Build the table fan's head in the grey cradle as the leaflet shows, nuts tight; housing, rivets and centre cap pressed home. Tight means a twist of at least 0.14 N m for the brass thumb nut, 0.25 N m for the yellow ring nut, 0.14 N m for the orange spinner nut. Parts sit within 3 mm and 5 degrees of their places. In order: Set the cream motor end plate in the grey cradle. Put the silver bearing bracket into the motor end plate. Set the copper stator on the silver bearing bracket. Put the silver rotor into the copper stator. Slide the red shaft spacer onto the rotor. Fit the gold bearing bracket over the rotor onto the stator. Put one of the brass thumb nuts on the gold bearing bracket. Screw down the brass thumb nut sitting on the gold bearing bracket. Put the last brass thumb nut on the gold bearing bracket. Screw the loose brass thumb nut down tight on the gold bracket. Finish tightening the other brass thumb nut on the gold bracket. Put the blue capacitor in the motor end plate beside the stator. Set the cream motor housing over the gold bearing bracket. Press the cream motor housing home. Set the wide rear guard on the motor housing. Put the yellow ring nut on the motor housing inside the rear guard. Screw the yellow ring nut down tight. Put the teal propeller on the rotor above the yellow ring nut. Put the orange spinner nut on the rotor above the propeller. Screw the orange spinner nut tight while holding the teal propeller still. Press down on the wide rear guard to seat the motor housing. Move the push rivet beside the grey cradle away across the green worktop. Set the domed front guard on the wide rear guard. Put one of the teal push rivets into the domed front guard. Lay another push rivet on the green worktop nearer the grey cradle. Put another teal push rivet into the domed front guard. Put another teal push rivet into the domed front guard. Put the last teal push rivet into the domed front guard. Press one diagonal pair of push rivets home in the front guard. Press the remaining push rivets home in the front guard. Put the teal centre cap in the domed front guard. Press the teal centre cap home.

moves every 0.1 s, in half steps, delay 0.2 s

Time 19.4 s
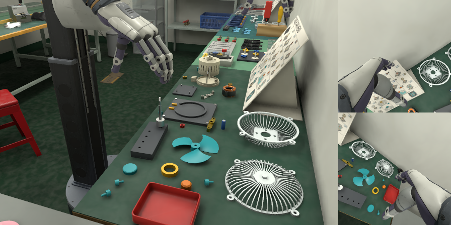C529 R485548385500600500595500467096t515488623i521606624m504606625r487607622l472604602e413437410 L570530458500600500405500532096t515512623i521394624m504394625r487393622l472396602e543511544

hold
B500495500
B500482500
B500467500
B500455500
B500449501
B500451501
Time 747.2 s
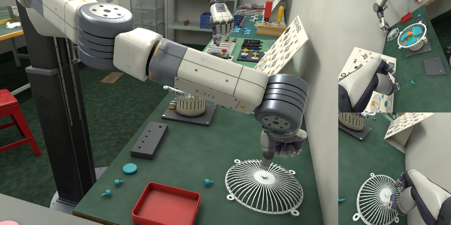C529 R555595369500600500556500583011t517529606i518566608m506543574r490540566l479539560e472527373 L547566516503600501484500599005t515468625i515438625m506457574r490460566l479461560e499524608

L500500500
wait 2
R500506500
R500516500
R500530500
R500538498
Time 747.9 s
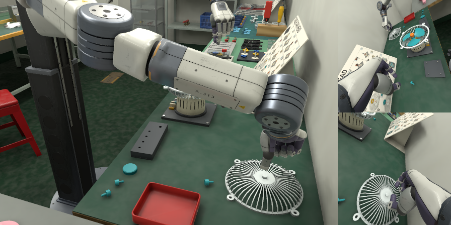C529 R555596369500600500556500583010t517529606i518566608m506543575r490540566l479539560e472527373 L547564516500600500480500598005t515468625i515438625m506457574r490460566l479461560e499523608

R500540500
R500536500
R500528500
R500516500
hold
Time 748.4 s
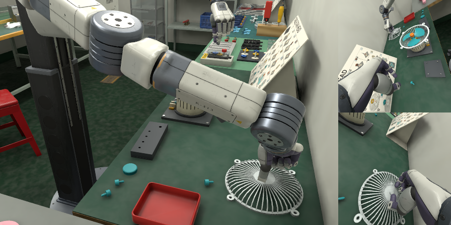C529 R555604369500600500556500583010t517529606i518566608m506543575r490540566l479539560e475532379 L547565516500600500480500598005t515468625i515438625m506457574r490460566l479461560e499523608

R500502498
hold
hold
hold
hold
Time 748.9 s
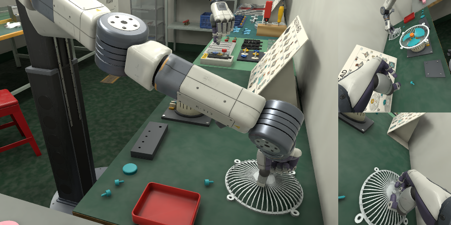C529 R555607369500600500556500583010t517529606i518566608m506543575r490540566l479539560e477533381 L547565516500600500481500598005t515468625i515438625m506457574r490460566l479461560e499523608

hold
R502498500
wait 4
R500502500
Rt500504500i500495500
hold
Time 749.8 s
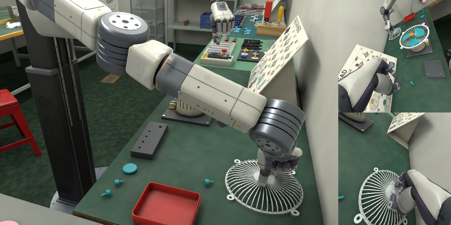C529 R555606369500600500556500583010t517529606i518566608m506543575r490540566l479539560e477533382 L547565516500600500481500598005t515468625i515438625m506457574r490460566l479461560e499523608

Rt500504500
Ri501495500
Rt500502500i501495500
Rt500499500i501495500
Rt500497500i500495500
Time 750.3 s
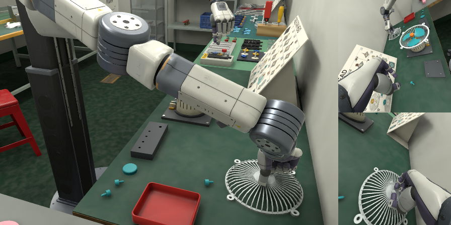C529 R555607369500600500556500583004t517533607i518560608m506543575r490540566l479539560e478533382 L547565516500600500481500598005t515468625i515438625m506457574r490460566l479461560e499523608

Rt500496500i500495500
Rt500500499i500499500
Rt501505498i501498498m500500498r500500498l500500498
Rm500500497r500500497l501500497
hold
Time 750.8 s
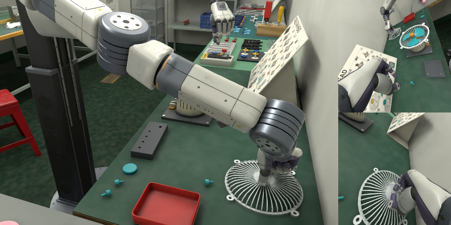C529 R556606369500600500556500583003t517531606i519554608m506543574r490540566l479539560e478533382 L547565516500600500480500598005t515468625i515438625m506457574r490460566l479461560e499523608

R500502502t500503499i500497498m500500497r500500497l501500497
Rt500502499m500500497r500500497
Rm500500497l500500498
Rm500500497r500501497l500501498
hold
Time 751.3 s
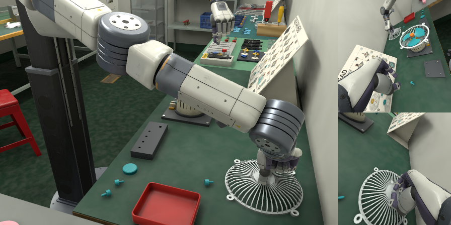C529 R555606369500600500556500583001t518534606i519556608m506543570r490540562l479539556e478533382 L547565516500600500481500598005t515468625i515438625m506457574r490460566l479461560e499523608

R500504500
hold
hold
R500500500
R500494502
R499482506
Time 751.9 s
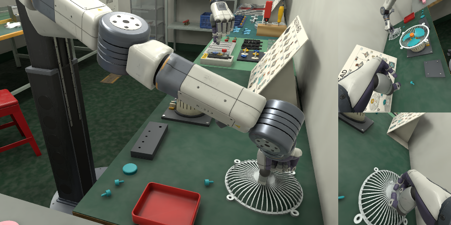C529 R555606369500600500556500583001t518534606i519556608m506543567r490541560l479540554e478533382 L547565516501600500481500598005t515468625i515438625m506457574r490460566l479461560e499523608

R495466515
R487452529
R481446548500500498500
R474442563
R469436577e443460449
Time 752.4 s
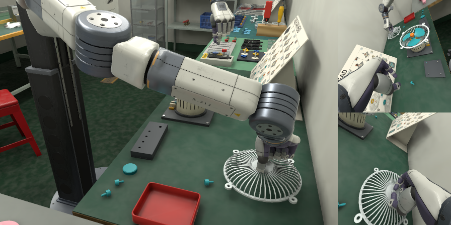C529 R554599373500600500556500583001t518534607i519556608m506543567r490541560l479540554e470531373 L547565516500600500480500598005t515468625i515438625m506457574r490460566l479461560e499523608

R466432584
R464432586
R466432586
R466434586
R466442588
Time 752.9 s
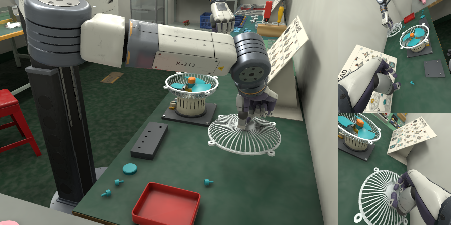C529 R546583393500600499556500583001t518534607i519556608m506543567r490541560l479540554e456521360 L547565516500600500480500598005t515468625i515438625m506457574r490460566l479461560e499523608

R465450590e491468491
R461462596
R460474600
R460484604
R460488602502502500500
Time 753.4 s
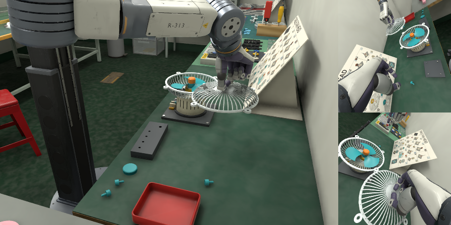C529 R536570416500600499556500583001t518534607i519556608m506543567r490541560l479540554e453514357 L547565516500600500481500598005t515468625i515438625m506457574r490460566l479461560e499523608

R458494605
R458500605e534492519
R460508602e543496526
R463516596e545504530
R469518577e539510528
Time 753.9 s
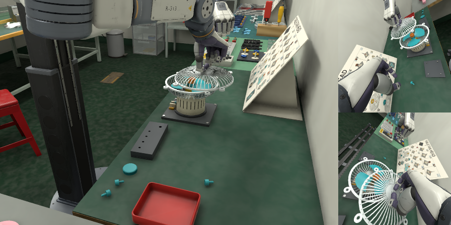C529 R525568442501600500556500583001t518534607i519556608m506543567r490541560l479540554e458512360 L547564516500600500481500598005t515468625i515438625m506457574r490460566l479461560e499523608

R479514552
R489508527
hold
hold
hold
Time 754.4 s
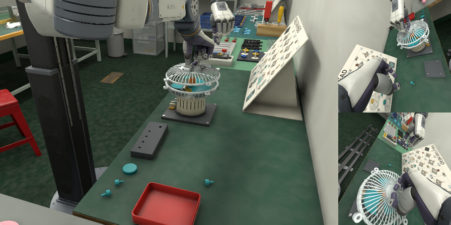C529 R520572457500600500556500583001t518534607i519556608m506543567r490541560l479540554e466513365 L547565516500600500481500598005t515468625i515438625m506457574r490460566l479461560e499523608

R500502500
R500506500500500502500
R500510500500498504500
R500512500500498504500
R500514500500498504500
R500514500
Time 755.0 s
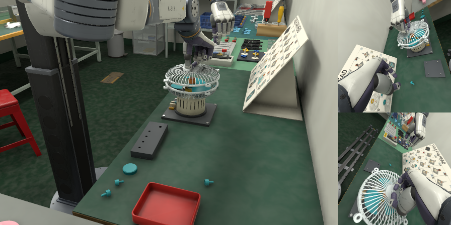C529 R520573457499600500556500583001t518534607i519556608m506543567r490541560l479540554e467514366 L547565516500600500481500598005t515468625i515438625m506457574r490460566l479461560e499523608

R500512500
R500508500
hold
hold
hold
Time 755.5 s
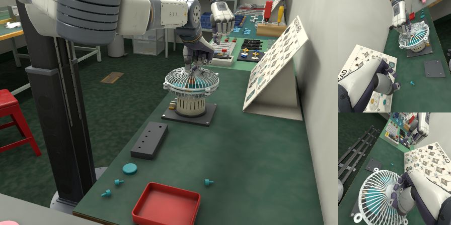C529 R520576457497600501555501583001t518534607i519556608m506543567r490541560l479540554e467515366 L547565516500600500481500598005t515468625i515438625m506457574r490460566l479461560e499523608

R500502502
R500504502
R500506502
R500508500
hold
R500504500
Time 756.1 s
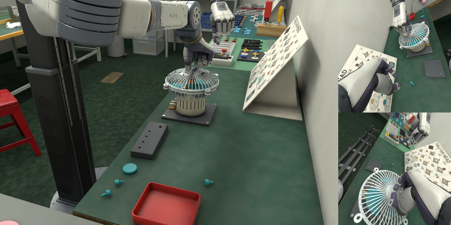C529 R520577457497600500555501583001t518534607i519556608m506543567r490541560l479540554e467516366 L547565516500600500480500598005t515468625i515438625m506457574r490460566l479461560e499523608

hold
hold
R500500500
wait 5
Ri500498499m500500499
Rt500501500i500499500m500500499
Rt500498500i500502500m500500501
Rt500496501i499504500m500500501
Rt500494500i499508500m500500502r500500501l500500501
Rt500498500m500500502r500500502l500499502
Rm500499503r500500503l500499504
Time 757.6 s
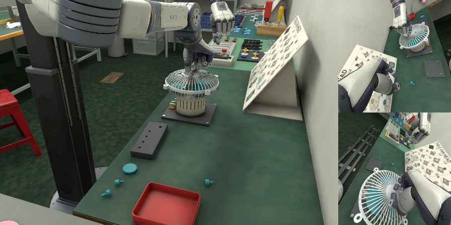C529 R520578457497600501555501583003t518532607i518557608m507543568r490541560l479540554e467516367 L547565516500600500481500598005t515468625i515438625m506457574r490460566l479461560e499523608

Rm500500505r499500503l500499504
Rr499500503
R500496500m500501503r500500502
R500488500r500500502l501500501
R500472500
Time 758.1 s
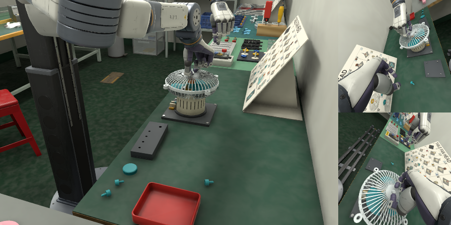C529 R520578457497600501555501583008t518530607i518564608m507543573r490541563l478539558e467516367 L547565516500600500481500598005t515468625i515438625m506457574r490460566l479461560e499523608

R500464500498500500500
R500464500r500499501
R498474502
hold
R500496500
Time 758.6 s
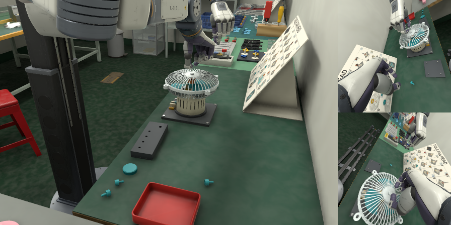C529 R520571457497600500555502583009t518530607i518564608m507544574r490541565l479539559e468513366 L547565516500600500481500598005t515468625i515438625m506457574r490460566l479461560e499523608

hold
hold
R496500484500502500500 L500506500500504502500t500503500i500497500
R493498467500504500500 L502512498499510506500t500506500i500494500
R486496435502508500500 L504524496499520510500
R479494412502510498500 L505532493499528514500
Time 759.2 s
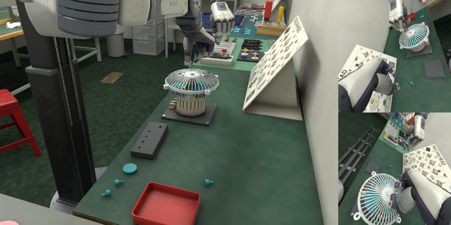C529 R519570457497600500556502583009t518530607i518564608m507544574r490540566l479539559e467512366 L547565516500600500481500598006t515468625i515438625m506457574r490460566l479461560e499523608

R473492394500514498500e405488449 L505538491500534518500
R471490388500514500500e399480454 L505538489500536518500
R473490388500514500500 L507540489502536518500
R475492388500514500500 L507540491504536518500
R473492386498514500500 L507540491506536518500
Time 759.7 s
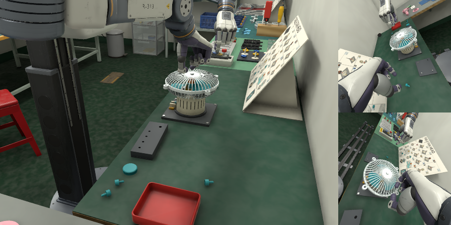C529 R514568434498600501563501577009t518530607i518564608m507544574r490540566l479539559e446510354 L547573515487599501506500600014t515474625i515433625m506457574r490460566l479461560e506531600

R473492386500512498500 L505540489506534518500
R473492390500512498500 L505540489508534517500
R476494398500512500500 L505540489508536517500
R482494423498510500500 L505542489510536517500
R489496449e466488499 L505544489510536517500
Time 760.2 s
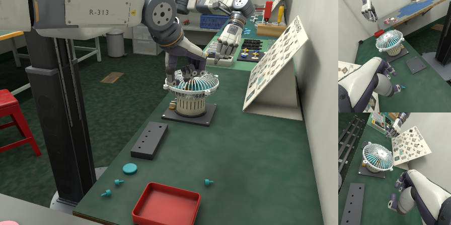C529 R507566406500600501572499569009t518530607i518564608m507544574r490540566l479539559e420509348 L548583513473596510536500593014t515474625i515433625m506457574r490460566l479461560e515539585

R494498477500502500500 L505542489512536515500
L505540489511536513500
L503540488513534513500
R500500500 L505536487513532511500e525496423
L503528492511526507500e520488442
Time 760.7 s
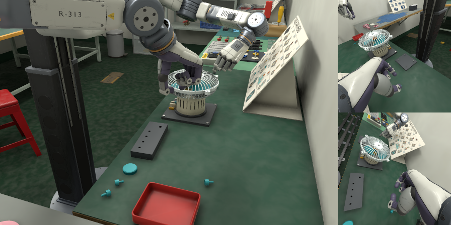C529 R505565394500600501575499566009t518530607i518564608m507544574r490540566l479539559e412507348 L549594511466590528564500577014t515474625i515433625m506457574r490460566l479461560e523543566

L502518496507516505500e512488463
L500508498502508502500
hold
hold
hold
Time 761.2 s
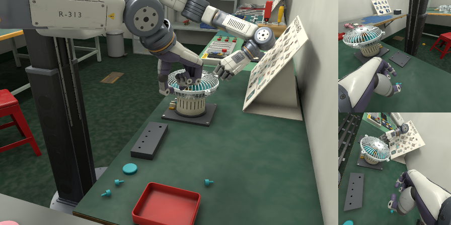C529 R505565394500600501575499566009t518530607i518564608m507544574r490540566l479539559e412507348 L550600509466585541577500564014t515474625i515433625m506457574r490460566l479461560e528542553

L500510500
L498520502
L498534502502500500500
L498540502
L498536500
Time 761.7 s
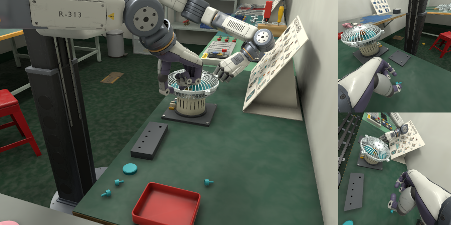C529 R505565394500600501575499566009t518530607i518564608m507544574r490540566l479539559e412507348 L549602510467585541577500563014t515474625i515433625m506457574r490460566l479461560e527542552

L500528500
L500516500
hold
hold
Li499500500
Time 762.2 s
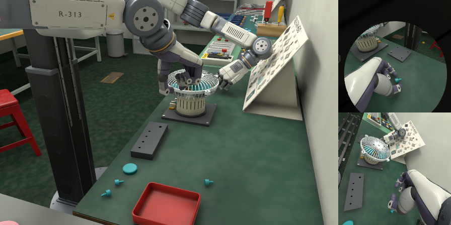C529 R505565394500600501575499566009t518530607i518564608m507544574r490540566l479539559e412507348 L549609510467585542577499563014t516474625i516433625m506457574r490460566l479461560e526545549

Lt499493500i499504500
hold
R502500500 Li500505500
L502506502500498500500t500494500i501506500
L502506502t500495500i501507500
Lt499494500i500507500
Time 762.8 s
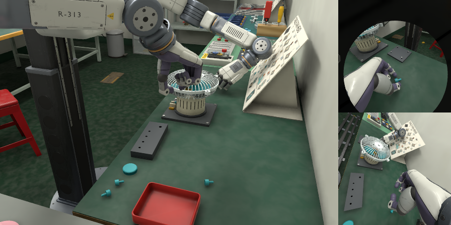C529 R505565394500600501575499566009t518530607i518564608m507544574r490540566l479539559e412507348 L549609509467585542577499563007t515468625i515435626m506457574r490460566l479461560e526545549

Lt499493499i500507499
Lt499496499i500504499
Lt499494498i501508498m500500499l500500499
Lt500489496i502512496m500500497r500500498l501500498
Lt500487495i502514495r500500497l501500497
